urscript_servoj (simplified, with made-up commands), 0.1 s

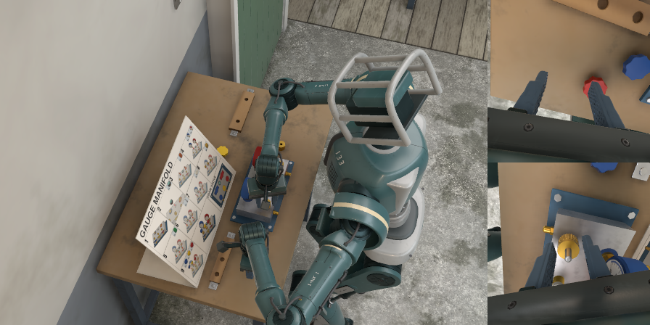R joints 70 2 -84 104 -109 99 163, 313 78 73, 0 1 -100, 90 44 0, 36. L joints 106 77 -124 137 -102 74 -114, 295 285 62, 0 0 -100, 8 -100 0, 56. Torso joints 386. Base. Camera 80 984 1784, 17 -51 -85, -95 -30 -1
right: servoj([1.2167, 0.0364, -1.4614, 1.8155, -1.8953, 1.7325, 2.8515])
right: rq_move(172)
left: servoj([1.8433, 1.3385, -2.1689, 2.3926, -1.7786, 1.2998, -1.9973])
left: rq_move(126)
set_torso([0.386])
set_base([0.000, 0.000, 0.0000])

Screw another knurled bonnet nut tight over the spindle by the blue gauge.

right: servoj([1.2361, 0.0381, -1.4774, 1.8139, -1.8774, 1.7137, 2.6649])
set_base([0.000, 0.000, 0.0003])
